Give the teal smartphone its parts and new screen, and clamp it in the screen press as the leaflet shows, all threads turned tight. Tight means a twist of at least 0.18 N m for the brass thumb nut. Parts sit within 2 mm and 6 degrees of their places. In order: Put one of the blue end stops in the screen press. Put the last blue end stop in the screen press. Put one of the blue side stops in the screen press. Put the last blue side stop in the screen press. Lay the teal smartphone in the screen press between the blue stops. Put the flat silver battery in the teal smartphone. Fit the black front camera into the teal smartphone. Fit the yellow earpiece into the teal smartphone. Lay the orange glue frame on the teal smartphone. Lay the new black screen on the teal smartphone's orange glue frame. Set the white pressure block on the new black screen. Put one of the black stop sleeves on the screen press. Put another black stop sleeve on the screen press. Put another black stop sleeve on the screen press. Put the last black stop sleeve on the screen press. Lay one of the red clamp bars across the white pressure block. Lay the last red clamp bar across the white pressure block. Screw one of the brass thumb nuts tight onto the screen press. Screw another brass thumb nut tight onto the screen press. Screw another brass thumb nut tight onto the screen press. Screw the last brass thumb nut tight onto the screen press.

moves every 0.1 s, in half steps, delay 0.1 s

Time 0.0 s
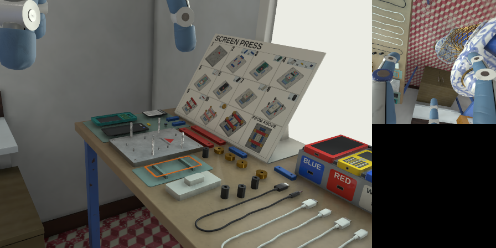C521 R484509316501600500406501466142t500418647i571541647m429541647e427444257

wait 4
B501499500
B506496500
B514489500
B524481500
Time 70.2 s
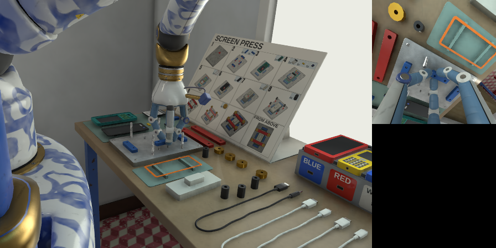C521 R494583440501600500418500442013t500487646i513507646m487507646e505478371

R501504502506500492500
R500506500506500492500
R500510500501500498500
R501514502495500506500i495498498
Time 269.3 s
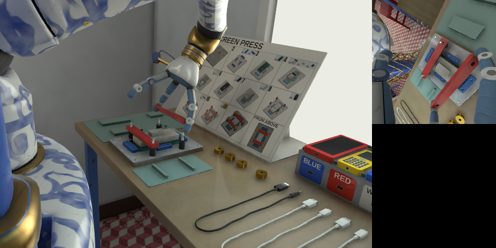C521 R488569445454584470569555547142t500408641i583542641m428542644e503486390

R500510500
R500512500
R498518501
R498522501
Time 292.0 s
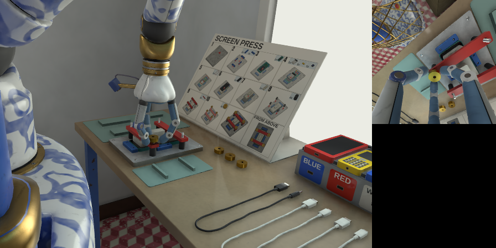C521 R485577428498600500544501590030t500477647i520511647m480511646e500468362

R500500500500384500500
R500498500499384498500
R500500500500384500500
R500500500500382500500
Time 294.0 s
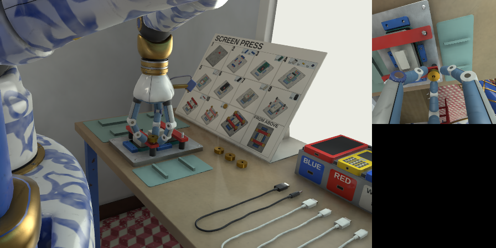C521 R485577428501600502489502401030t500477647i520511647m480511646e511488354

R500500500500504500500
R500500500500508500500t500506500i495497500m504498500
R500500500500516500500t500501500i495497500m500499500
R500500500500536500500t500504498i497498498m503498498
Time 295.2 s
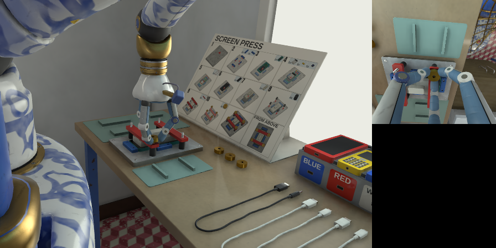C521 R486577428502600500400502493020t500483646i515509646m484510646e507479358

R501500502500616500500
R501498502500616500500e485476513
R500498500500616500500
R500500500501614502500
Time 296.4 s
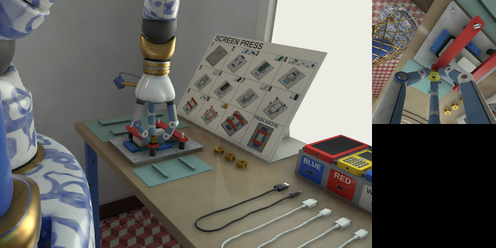C521 R486577428498600500580501560019t500483646i515509646m484510646e493460368

R498500501500614500500
R498500501500614500500
R498500501500614500500e478484511
R498500501500614500500e492494502
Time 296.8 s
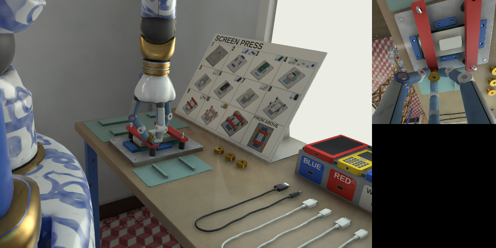C521 R486577428499600502598502479019t500483646i514509646m484510646e485454372

R498500501500610500500
R498500501500584500500
R498500501500552500500
R498500501500524500500i485489491
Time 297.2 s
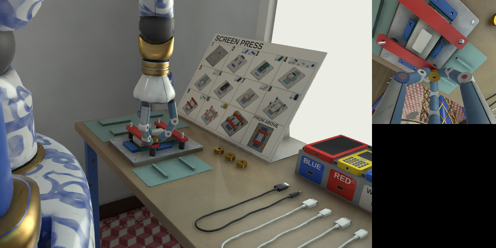C521 R486577428500600503561502421019t500483646i514510646m484510646e482452375

hold
hold
R498500501500496500500t500510496i488492494m512491494
R498500501500494500500t500503498i496497498m504497498
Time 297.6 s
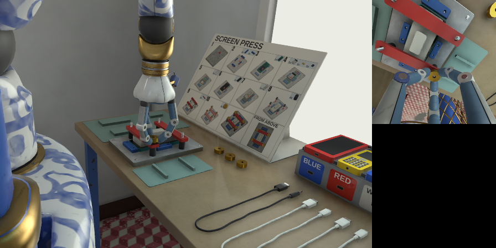C521 R486577428500600502556502417020t500483646i515509646m484510646e481451375

R498500501500490500500t500499500i501500500m499500500
R498500501500482500500t500499500i501500500m499500500
R498500501500464500500t500498500i501500500m498501500
R500500500500442500500t500498500i502500500m498501500
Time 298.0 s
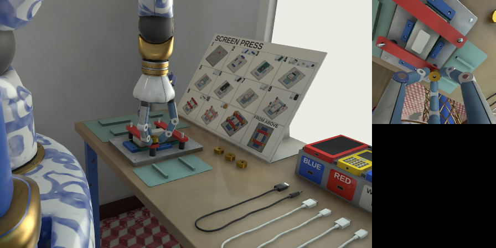C521 R486577428500600502564502423023t500482647i516511647m482511647e481451375

R500500500500414500500t500496500i503500499m497502500
R500500500500394500500t500497500m499501500
R502500499500386500500t500497500
R502500499500386500500
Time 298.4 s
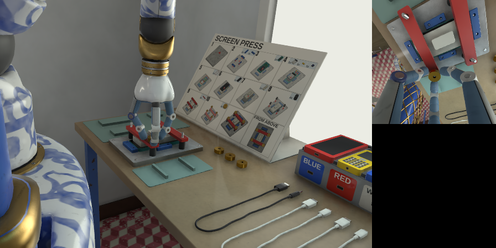C521 R485577428499600502598502479029t500478647i519512646m480512647e487455371

R500500500500384500500m500499500
R500500500500384500500
R500500500500384500500i501500501
R502500499500384500500
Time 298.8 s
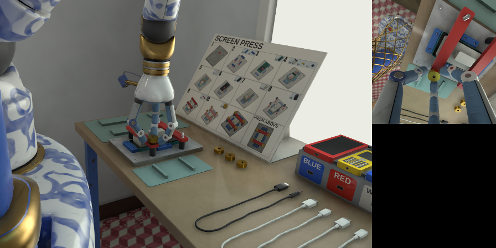C521 R486577428498600500579501561030t500477647i519512646m480512647e495462366

R500500500500386500500
R500500500498386501500
R500500500498384501500
R500500500500384500500
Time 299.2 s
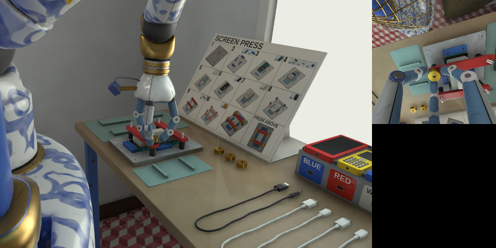C521 R486577428499600499506501600031t500477647i520512647m480511647e501469362

R498500501500384500500e522534489
R500500500500384500500
R500500500500384500500
R500500500499384498500
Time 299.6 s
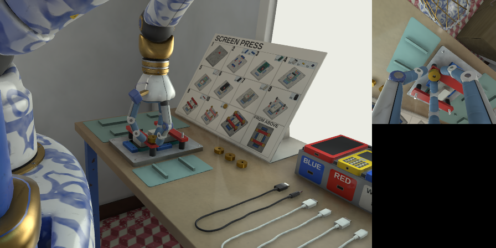C521 R486577428500600499427501569031t500477647i520512647m480511647e506476359

R500500500499384498500
R500500500500386500500e514528490
R499500498500386500500
R500500500500384500500
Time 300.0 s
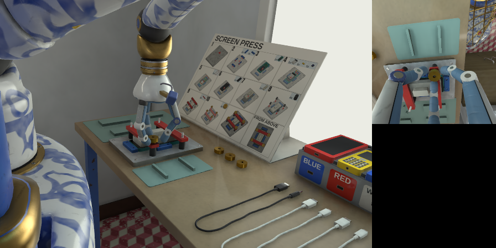C521 R486577428502600500401502490031t500477647i520512647m480511647e508482357

R498500501500384500500e511526488
R500500500500384500500
R500500500500384500500e500498494
R500500500500388500500
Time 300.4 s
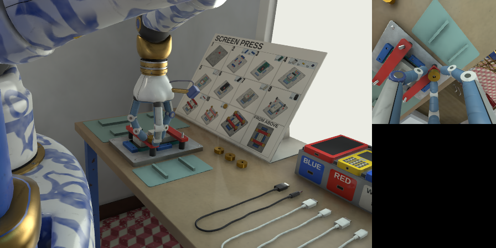C521 R486577428501600502443502418031t500477647i520512647m480511647e511487355

R500498500500416500500
R502498499500448500500
R500500500500476500500
hold
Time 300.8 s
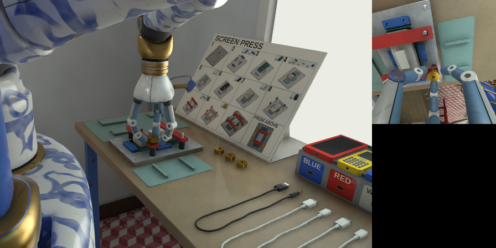C521 R486577428501600502494502400031t500477647i520512647m480511647e511487354

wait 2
Rt500505500i495497500m504498500
R500500500500504500500
R500500500500510500500t500505500i495497500m504498500
R500500500500516500500t500505500i495497499m501500500
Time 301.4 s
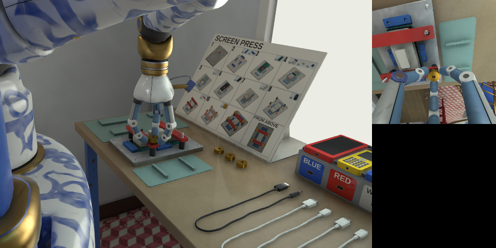C521 R486577428501600502494502400024t500480647i517510647m482510647e511488354

R500500500500534500500t500503499i496498498m503498499
R500500500500558500500t500507496i490494494m510493495
R498500501500586500500t500509495i487493493m512491493
R498498501500606500500i487493493m512491493
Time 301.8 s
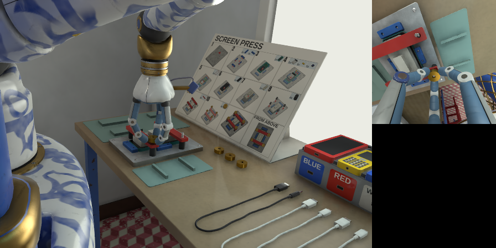C521 R486577428501600502468502405021t500482647i516509647m484510647e510486355

R501498502500614500500t500510495i486493492m513491493e489476512
R501498502500618500500t500512494i484492491m514490492
R500498500500618500500i483491491m514489491
R500498500499618498500e486472515
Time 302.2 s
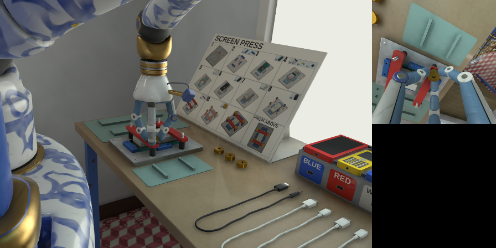C521 R485578428501600501409502459020t500483646i515509646m485510646e508480357

R500498500500618500500
R501498502500616500500
R501498502500616500500
R500498500500618500500
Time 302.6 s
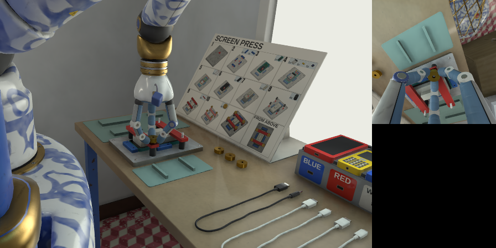C521 R485578428501600499410501543019t500483646i515509646m485510646e504474361

R500498500500618500500
R500498500500618500500
R500498500500618500500
R502498499500616500500
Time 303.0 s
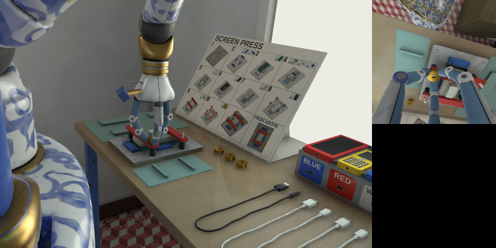C521 R485578428500600498476501597019t500482646i515509646m485510646e499467364

R502498499500618500500
R499498498500618500500i484492491m513489492
R499498498500618500500
R499498498500616500500
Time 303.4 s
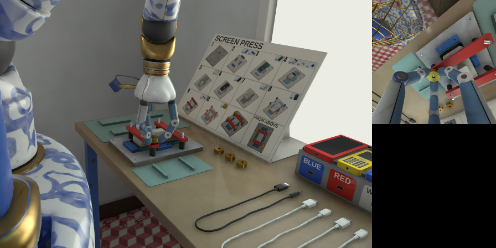C521 R486578428498600499559502581019t500482646i515509646m485510646e493460368

R498498501500616500500
R498498501500618500500
R498498499500618500500e476484511
R498500499500616500500e490494501
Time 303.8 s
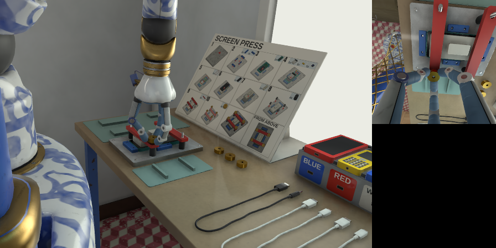C521 R486578428498600501600502507019t500482646i514509646m484509646e486454372

R498498501500616500500i485490491m514488491e496496499
R496498501500612500500
R496500501500584500500e483488512
R496500501500552500500
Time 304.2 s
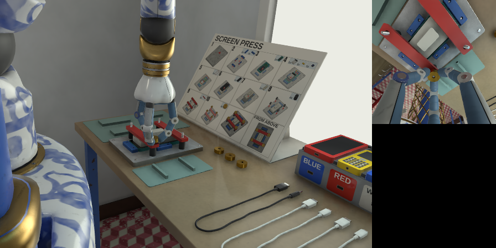C521 R486578428499600502570502429019t500483646i514509646m484509646e483453374

R496498501500524500500
hold
hold
R496500501500496500500t500509496i489492494m511491494
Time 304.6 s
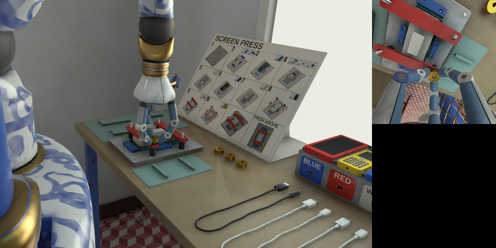C521 R486578428500600503551502414019t500483646i514509646m484509646e481452375

R496500501500494500500t500503499i496497498m504497498
R496498501501490502500t500499500i501500500m499500500
R496500501501482502500t500499500i501500500m499500500
R498500501500462500500t500498500i501500500m499500500
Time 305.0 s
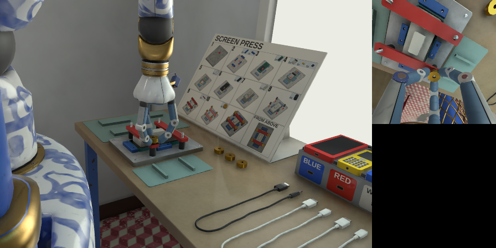C521 R486577428500600503553502416022t500482646i516510647m483510646e482452374

R498500501500440500500t500497500i501500500m498501500
R500500500500414500500i501500499m498501500
R501500498500394500500i501500499
R502500499500386500500
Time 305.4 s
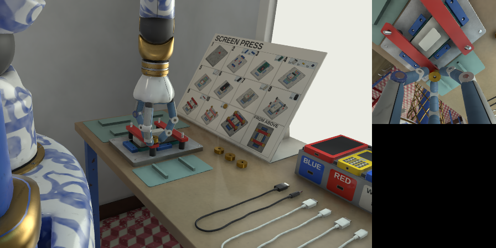C521 R485578428499600502584502445026t500479646i517511647m481511646e486454372

R502498499500384500500t500499500i502501500
R500498500500384500500m499500500
R500500500500384500500t500499500i502500500
R500500500500384500500t500499500
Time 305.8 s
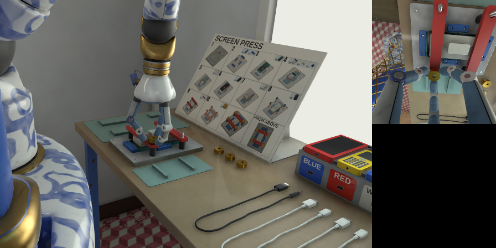C521 R486577428498600501596502528029t500478646i519512646m481511646e494461366

R500500500500384500500
R500500500500384500500
R501500502500384500500
R500500500500382500500
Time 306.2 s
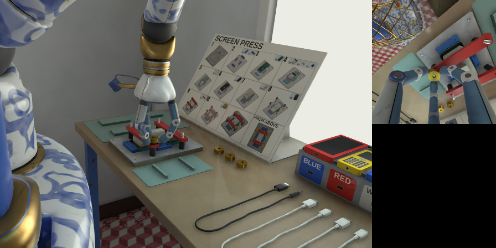C521 R486577428498600499541501591030t500477646i520512646m480511646e500469362

R500500500500382500500
R500500500500384500500
R500500500499384498500
R499500498499384498500e518530490
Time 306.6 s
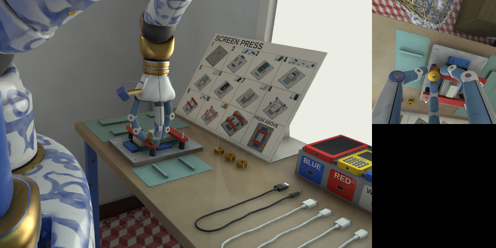C521 R486577428499600499457501590030t500477646i520512646m480511646e505475360

R500500500500384500500
R500500500500384500500
R500500500500384500500
R500500500500384500500
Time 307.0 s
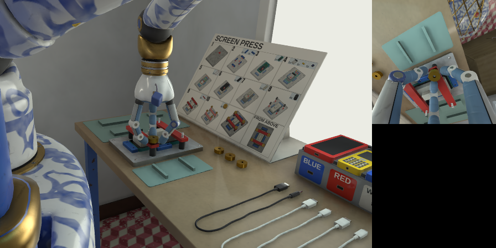C521 R486578428501600500403501525030t500477646i520512646m480511646e508481358

R500500500499382498500e512528490
R498500501500382500500
R498500501500384500500e502506493
R500500500500384500500e497492497
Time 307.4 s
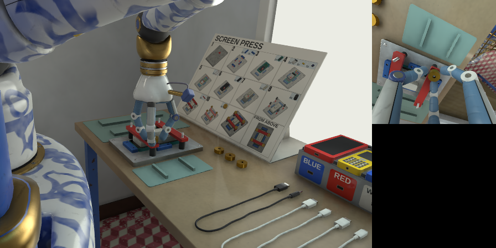C521 R485578428501600501419502442030t500477646i520512646m480511646e511487355

R500498500500388500500
R502498499500416500500
R502500499502448499500
R500500500500474500500
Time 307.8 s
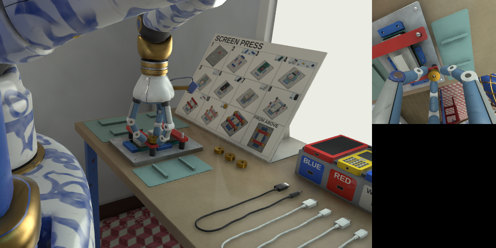C521 R486577428501600502482502402030t500477646i520512646m480511646e511487354

R498500501500492500500
hold
hold
R500500500500502500500t500502500i498499500m502499500
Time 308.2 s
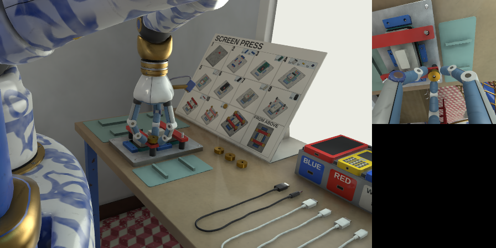C521 R485578428501600503493503400030t500477646i520512646m480511646e511488354

R500500500500506500500t500504500i496498500m504498500
R500500500500510500500m504498500
R500500500500516500500t500504500i496498500m504498500
R500500500500534500500t500504500i496498500m501500500
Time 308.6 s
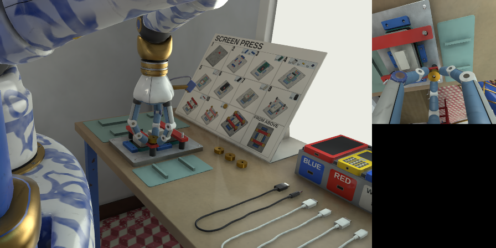C521 R485578428501600503489503401024t500480646i518510646m482510647e511488354

R500500500500558500500t500502501i501500500
R500500500500584500500t500503498i494497497m507495497e494484508
R500500500500604500500t500508495i487494493m513491493
R500500500500614500500t500512493i483491490m516488490
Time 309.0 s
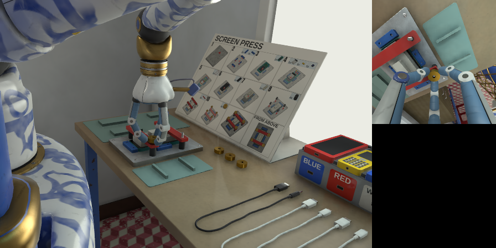C521 R485578428501600502450502413022t500482647i517509647m484511647e510485355

R500498500500616500500i484492492e488476514
R501498502500616500500
R500498500500616500500t500511495
R500498500500616500500m514488492
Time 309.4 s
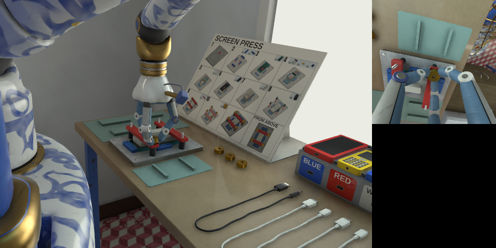C521 R485578428502600500402502480019t500483646i515509646m485510646e507480358

R500498500500616500500
R500498500500614500500e485476511
R502498499500616500500
R502498499500616500500
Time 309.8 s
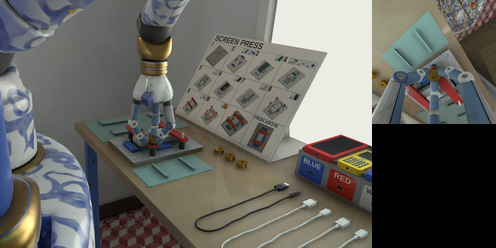C521 R485578428501600499421501561019t500482646i515509646m485510646e504473361

R500498500500616500500
R500498500500616500500
R500498500501616502500
R500498500501616502500
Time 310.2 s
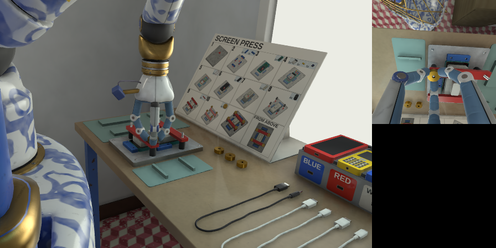C521 R486578428499600499495501600019t500482646i515509646m485509646e499467364

R499498498500614500500
R499498498500614500500
R499498498500616500500
R499498498500616500500i486492492m514488491
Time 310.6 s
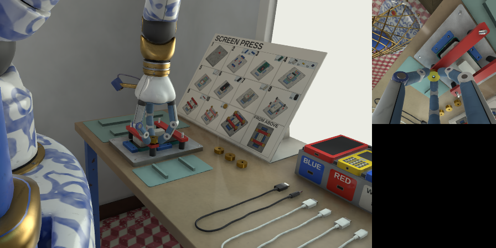C521 R486578428498600500573501569019t500482646i515509646m485509646e493460368

R498500501500616500500
R498500501500614500500
R498498501500616500500e480486510
R496498501500616500500e494494502
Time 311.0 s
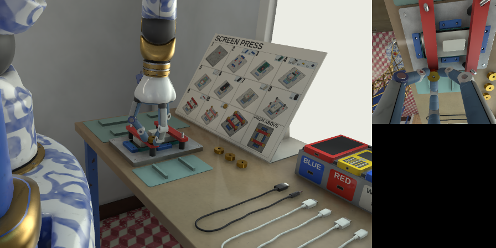C521 R486578428499600502599502490019t500482646i514509646m484509646e485454373

R496500501501610502500
R496500501501582502500
R496498501500550500500
R496500501500524500500
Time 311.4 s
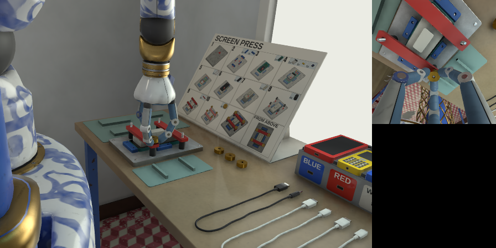C521 R486578428499600503564503424019t500482646i514509646m484509646e483452374

hold
Ri487491493m514487491
hold
Rt500509496i490493495m511490494
R497500503500496500500t500503499i496498498m504497498
R497500503500494500500t500499500i500501500m499500500
